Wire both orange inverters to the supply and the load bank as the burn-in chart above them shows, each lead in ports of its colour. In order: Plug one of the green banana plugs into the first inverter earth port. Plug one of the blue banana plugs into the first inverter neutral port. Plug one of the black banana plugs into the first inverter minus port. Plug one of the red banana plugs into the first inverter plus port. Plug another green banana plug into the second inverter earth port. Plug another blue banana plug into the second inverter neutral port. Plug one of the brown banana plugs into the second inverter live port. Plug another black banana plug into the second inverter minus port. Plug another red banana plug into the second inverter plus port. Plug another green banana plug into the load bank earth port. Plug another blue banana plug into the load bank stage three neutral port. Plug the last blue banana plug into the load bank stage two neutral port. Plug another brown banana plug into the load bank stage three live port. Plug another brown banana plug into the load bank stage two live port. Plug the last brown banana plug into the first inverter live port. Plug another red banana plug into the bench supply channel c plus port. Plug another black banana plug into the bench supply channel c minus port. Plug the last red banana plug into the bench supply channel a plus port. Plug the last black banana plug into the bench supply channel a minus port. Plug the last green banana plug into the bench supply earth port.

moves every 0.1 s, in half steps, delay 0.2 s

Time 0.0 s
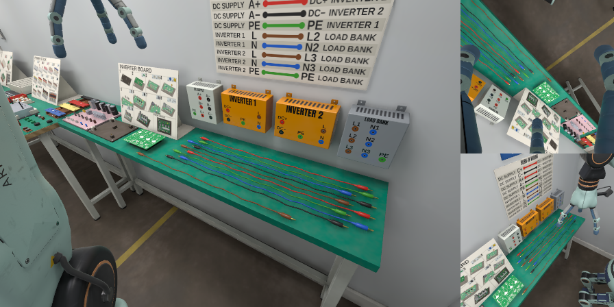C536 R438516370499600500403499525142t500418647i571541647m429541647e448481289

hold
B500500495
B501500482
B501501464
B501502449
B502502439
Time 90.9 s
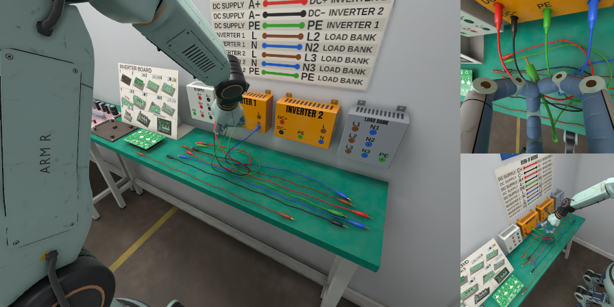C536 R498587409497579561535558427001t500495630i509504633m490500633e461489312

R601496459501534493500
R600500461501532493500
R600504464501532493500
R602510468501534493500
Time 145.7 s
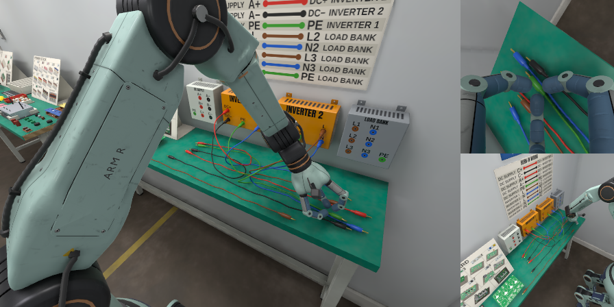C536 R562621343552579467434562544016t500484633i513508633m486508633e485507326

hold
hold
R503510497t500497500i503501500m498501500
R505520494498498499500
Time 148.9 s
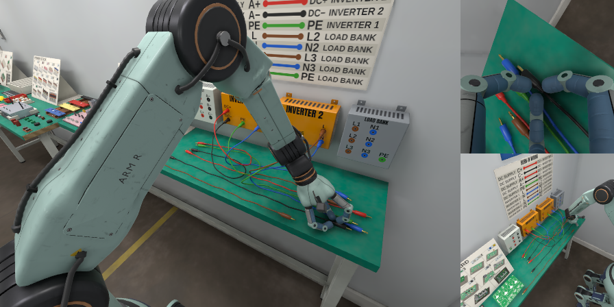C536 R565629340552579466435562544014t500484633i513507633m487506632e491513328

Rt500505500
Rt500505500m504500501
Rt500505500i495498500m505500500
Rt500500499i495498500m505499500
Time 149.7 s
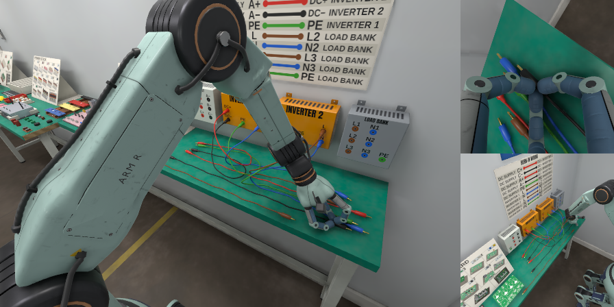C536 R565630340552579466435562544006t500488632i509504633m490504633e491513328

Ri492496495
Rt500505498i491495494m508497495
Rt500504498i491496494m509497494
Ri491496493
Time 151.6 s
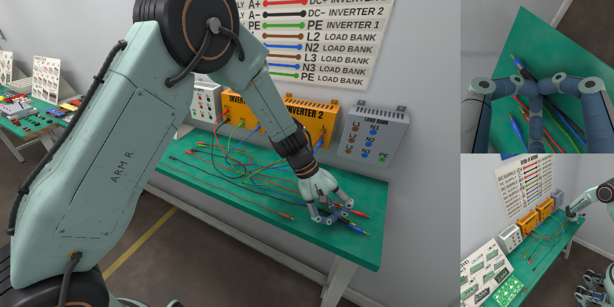C536 R565623340551579466435562544001t500494630i508504633m491503633e488509326

hold
R500476500501500498500
R496450502504498495500
R488426508505488494500
R482416516502476494500
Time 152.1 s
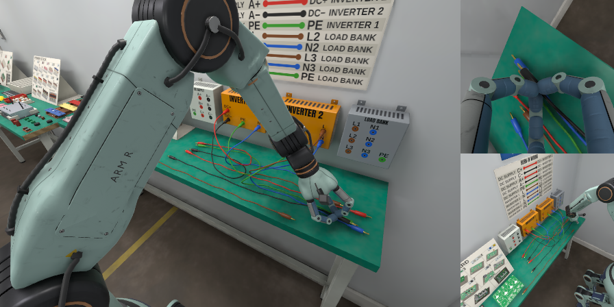C536 R566621340552578466435562544001t500494630i508504633m491503633e488508325

R474424531497464497500
R470444543493454499500
R468458551492452501500
R465466554489452501500
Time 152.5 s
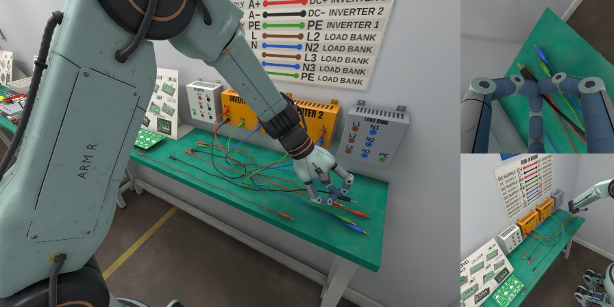C536 R563606343559577475432564536001t500494630i508504633m491503633e477497318

R465472557490452499500
R464474561491452498500
R463476563490452497500
R463478563490452497500
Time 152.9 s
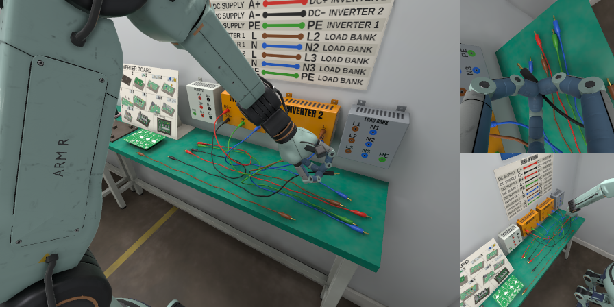C536 R555596356565576494424565501001t500494630i508504633m491503633e469492314

R462478565490452497500
R463478566489452494500
R465478567491452492500
R466480566491452492500
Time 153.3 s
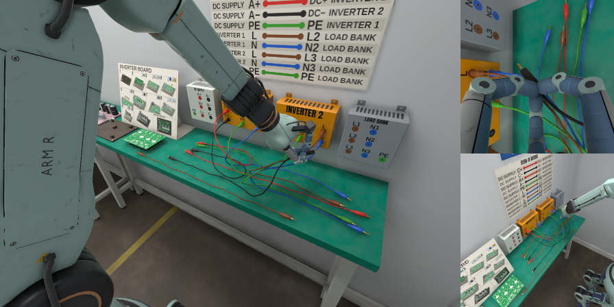C536 R547591371566574512432566468001t500494630i508504633m491503633e464490312

R468484564489452491500
R470490564488454490500
R475500565486454488500
R480512561485456490500
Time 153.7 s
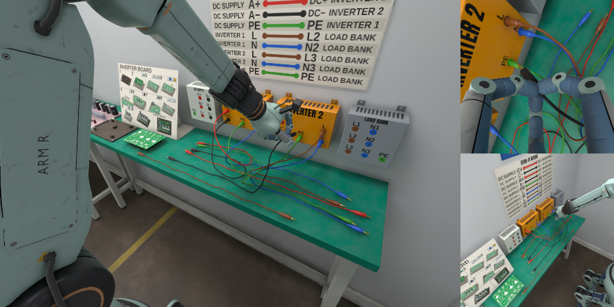C536 R540587384564572527450566444001t500494630i508504633m491503633e461489312

R492530550487466494500
R500546541488478498500
R504544527494490501500
R506534515496496502500
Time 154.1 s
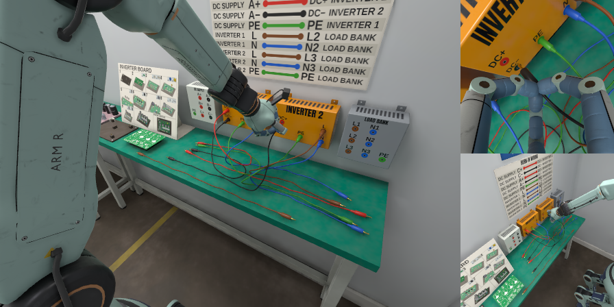C536 R535590399558571540479560423001t500494630i508504633m491503633e464492317

R505516504
hold
hold
R500500500
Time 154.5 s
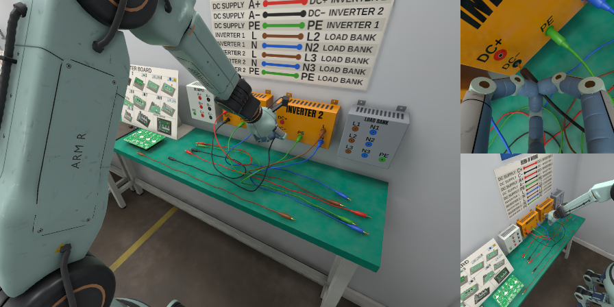C536 R536597404555573539482557420001t500494630i508504633m491503633e467496322

R500502500
R500506503503500500500
R499508504506500499500
R498510506506502499500
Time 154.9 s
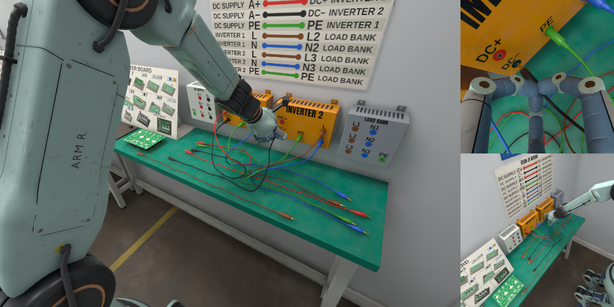C536 R536597404555573540482557420001t500494630i508504633m491503633e467496322

R499512507504502501500
R501510506
R502508504
R501506506
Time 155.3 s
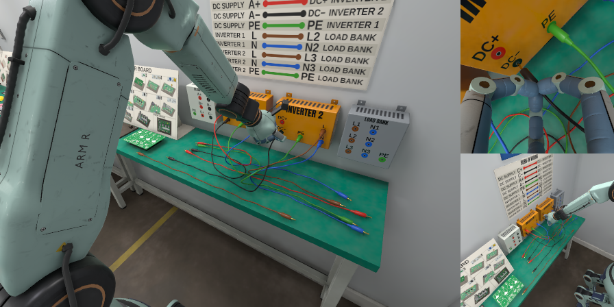C536 R536600405556572542481560422001t500494630i508504633m491503633e468497324

R502506507
R504504508
R506500508
hold
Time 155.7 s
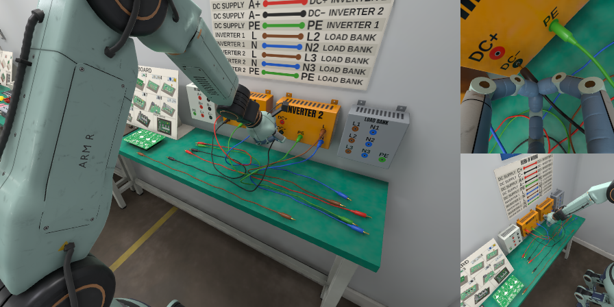C536 R536601406556572542481560422001t500494630i508504633m491503633e468498325

hold
hold
R503500505
R505500509
R508500512
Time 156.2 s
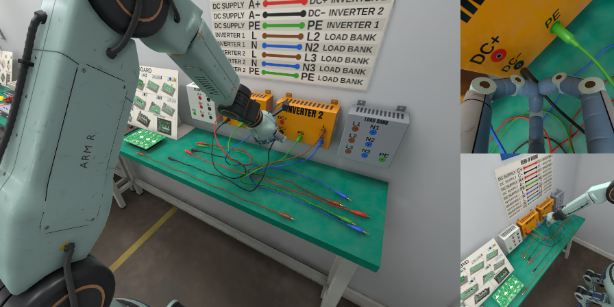C536 R537601407556572542481560422001t500494630i508504633m491503633e469498326

R508500512
R510498513
R510500516
R512500517t500509493i481488483m519490483
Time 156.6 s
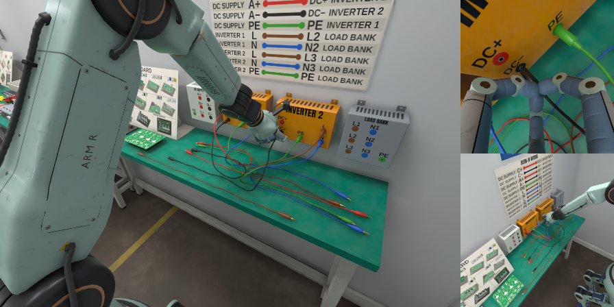C536 R537601408556572542481560422000t500495630i508505633m491504633e469499326

R510502516
hold
R510502513
hold
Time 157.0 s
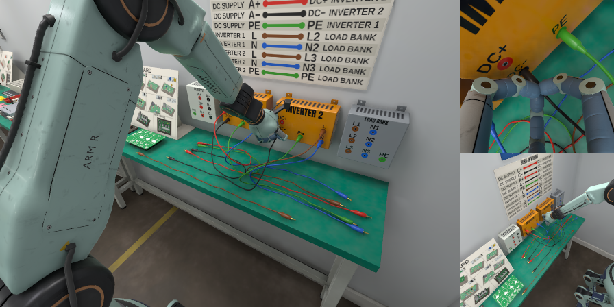C536 R538601409555572542481560422000t500496630i508506633m491505633e470500327

hold
R503502505t500508494
R500502500t500503497i487490488m514492488
R500502500t500495500i497497495m504498495
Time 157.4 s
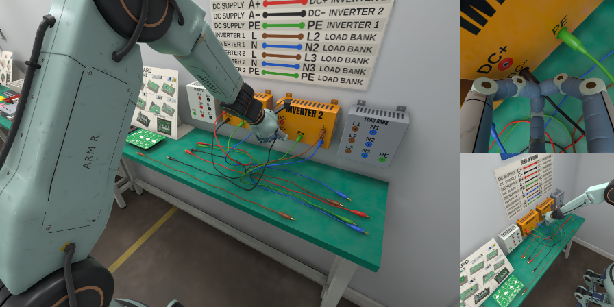C536 R538600409556572542481560422000t500496629i508506633m491505633e470500327

R498502499t500489503i505502499m496503499
R497498495t500489504i507503500m495504500
R493490489t500492503i507504501m494505501
R491472480501500498500t500497501i504502501m497503501
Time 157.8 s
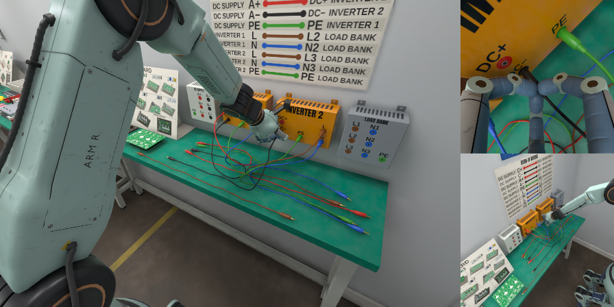C536 R538601409556572542481560422006t500489631i509505631m490505632e470499327

R492458470504506498500i501501500m499501500
R501454452512526502500
R513456438516548506500
R529466433516560508500
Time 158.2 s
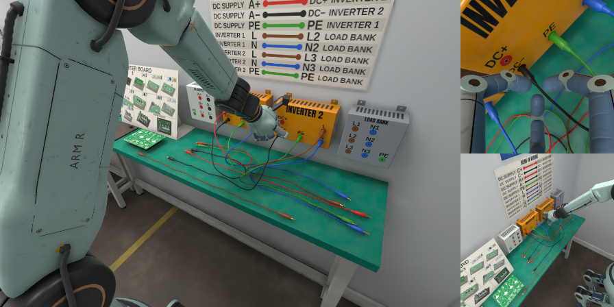C536 R536595405557571542481561424017t500484633i514508633m486509633e467495322

R542480434516564508500
R552488437516564508500
R556492440518564507500
R558496439516566506500
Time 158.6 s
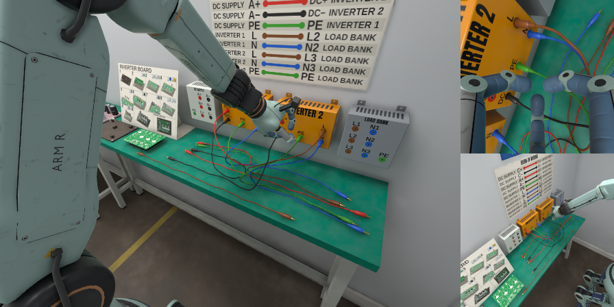C536 R544587388568569523447569451017t500483633i514508632m486508633e464491316

R560500441515564504500
R561506442515564504500
R562512445514564502500
R563522446514564502500
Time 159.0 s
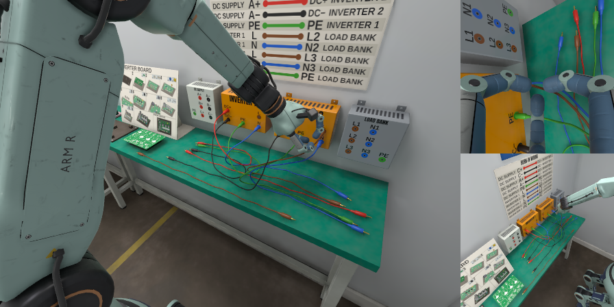C536 R556587374570571499429570491017t500483633i514508632m486508633e468493318

R562532447513564503500
R558548449512564505500
R554562454510562503500
R549582460507558504500
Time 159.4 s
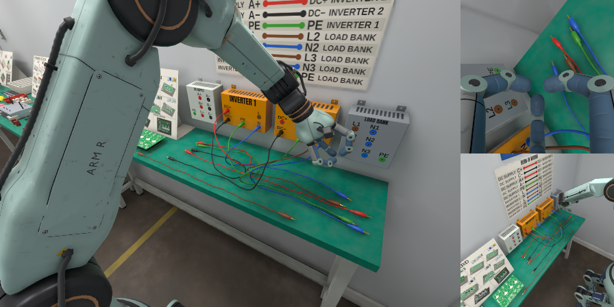C536 R569593361561575474433566533017t500483633i514508632m486508633e477501323

R541596466505552507500
R528594476501534506500
R516582484498516506500
R508558491496506505500
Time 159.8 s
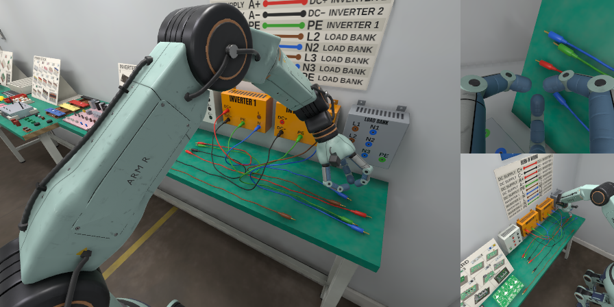C536 R578609353545579457449562560017t500483633i514508632m486508633e493517331

R504542495497502503500
R501520498
hold
R500500500
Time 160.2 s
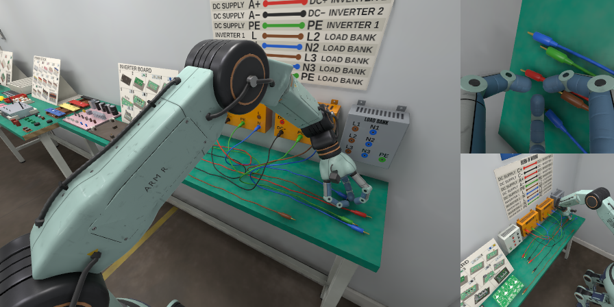C536 R580623351538579452451561563017t500483633i514508632m486508633e499527334

hold
R501502498500498500500
R507512495497496500500
R512522489497492500500
R512524489
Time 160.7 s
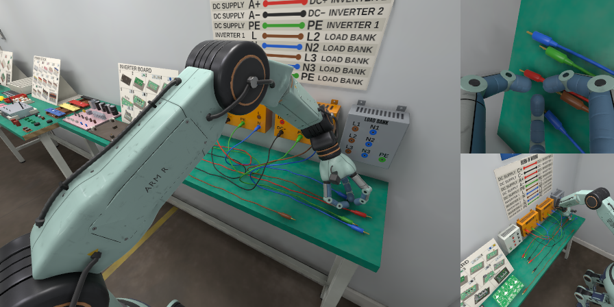C536 R580624350538579453451561562017t500483633i514508632m486508633e500528334

R506520492
R503518497
R500516500
R500512500
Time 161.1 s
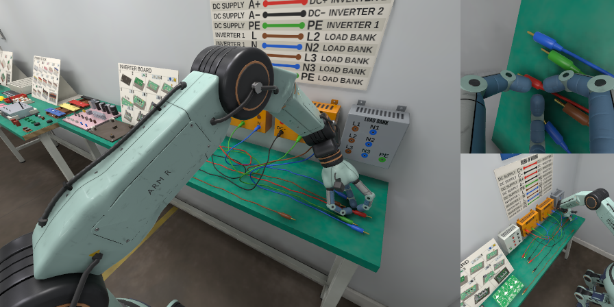C536 R582628348540579453449562560017t500483633i514508632m486508633e501530334

hold
hold
Rt500506500i496499501m504501501
Rm504500501
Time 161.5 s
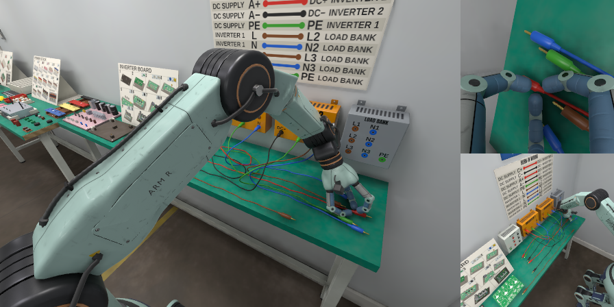C536 R583629348540579453449562560016t500483633i514507632m486505632e502531334

Ri496498501m505500501
Rt500505500i495498500m505500501
Rt500500499i495498500m500502500
R498506499t500503498i496499498m504500498
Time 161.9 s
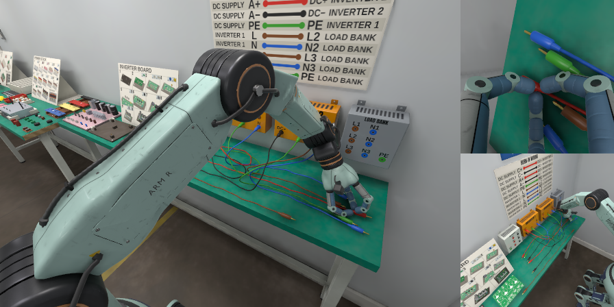C536 R583630348540579453449561560008t500488633i511506633m489504632e502531334

Rt500504497i494497495m507498496
Rt500505498
Ri494497495m508498496
Rt500504498i493497494m508497495
